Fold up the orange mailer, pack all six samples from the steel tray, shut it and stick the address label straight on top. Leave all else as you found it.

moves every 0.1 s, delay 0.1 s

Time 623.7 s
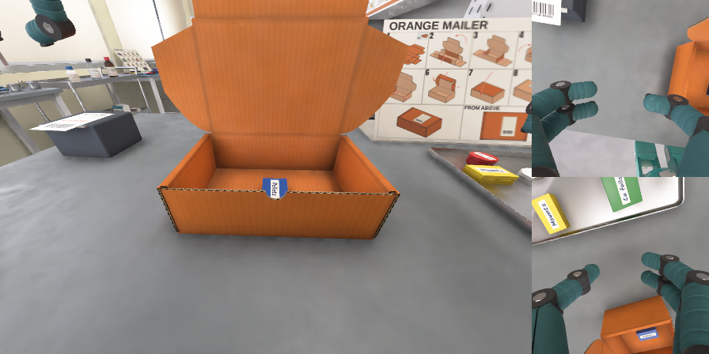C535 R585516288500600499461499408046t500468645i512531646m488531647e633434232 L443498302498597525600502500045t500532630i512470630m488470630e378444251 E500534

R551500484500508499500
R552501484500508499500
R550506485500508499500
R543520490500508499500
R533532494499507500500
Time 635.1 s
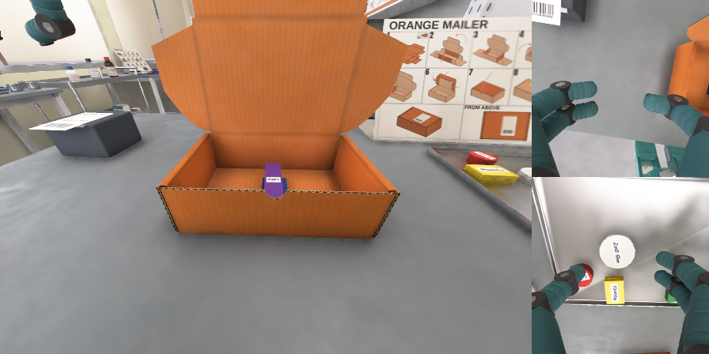C535 R623526307500600499491499400077t500452646i512546647m488547647e634442238 L443498302498597525600502500045t500532630i512470630m488470630e378444251 E500534

R499503501
R498518503
R497533505
R498534504
R499527502
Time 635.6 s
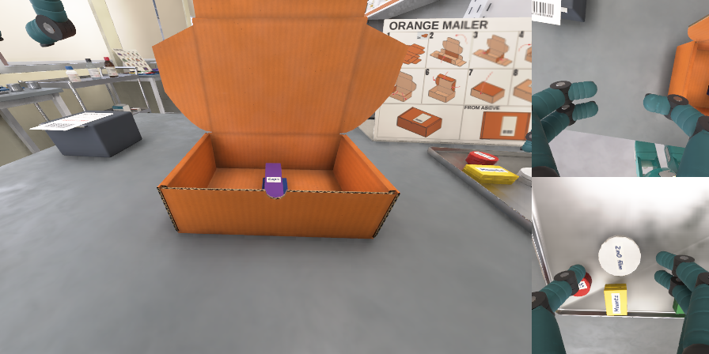C535 R622537308500600499491499400077t500452646i512546647m488547647e633445242 L443498302498597525600502500045t500532630i512470630m488470630e378444251 E500534

R500518500
R501511499
R500505500
hold
hold
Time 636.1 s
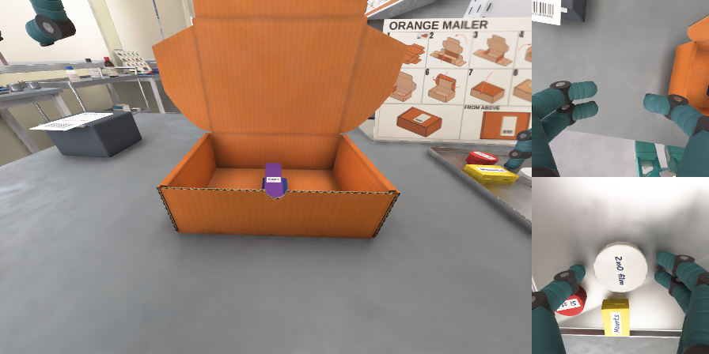C535 R622543308500600499491499400077t500452646i512546647m488547647e632447244 L443498302498597525600502500045t500532630i512470630m488470630e378444251 E500534

Rt500505500i500496500m500496500
Ri500495500m500495500
Rt500505500m500495500
Rt500504500i500495500m500495500
Rt500504500i500495500m500495500
Rt500504500i500495500m500495500
